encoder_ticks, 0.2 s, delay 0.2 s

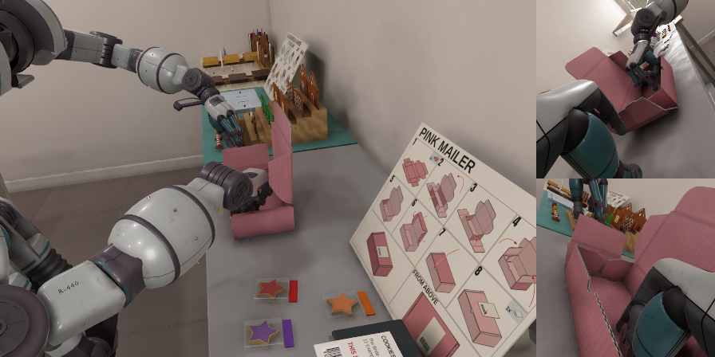R joints 43 50 -46 117 64 -39 -9, 583 -72 18, 13 32 -94, 55 76 33, 0, tips 30 53 100, 26 57 153, 8 54 93. L joints 52 75 -56 122 102 -24 -53, 559 212 86, 32 -28 -91, -30 88 -38, 30, tips 22 -24 153, 22 -95 155, 8 -54 93. Torso joints 513. Base. Camera 518 -1003 571, 10 89 -45, 99 -15 -9
2536,2616,1522,3378,2773,1609,1947,0,30,53,100,26,57,153,8,54,93,2640,2897,1407,3430,3213,1780,1444,30,22,-24,153,22,-95,155,8,-54,93,513,0,0,2048

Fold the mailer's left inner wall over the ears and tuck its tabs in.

2535,2605,1514,3363,2760,1608,1944,0,30,54,100,21,74,157,8,54,93,2654,2863,1389,3428,3132,1781,1516,24,21,-24,153,22,-90,155,8,-54,94,512,0,0,2048
